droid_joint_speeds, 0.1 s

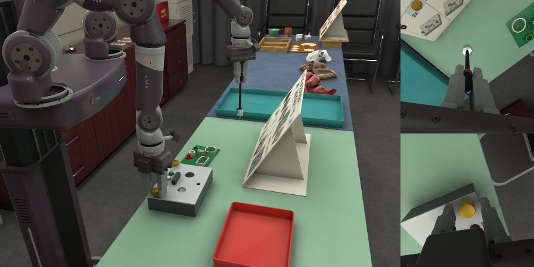R joints -17 29 65 93 -2 -5 129, 287 -120 867, -2 0 -100, -93 36 1, 40. L joints 21 37 28 72 0 44 95, 496 358 1037, 0 0 -100, -89 -45 0, 13. Torso joints 846. Base. Camera 558 -917 1451, -15 88 -45, 99 15 -3

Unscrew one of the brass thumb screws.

[0.03, -0.01, -0.01, 0.00, 0.03, 0.04, -0.04, 1.00, 0.00, 0.00, 0.00, 0.00, 0.00, 0.00, 0.00, 1.00, 0.000, 0.000, 0.000, 0.00]
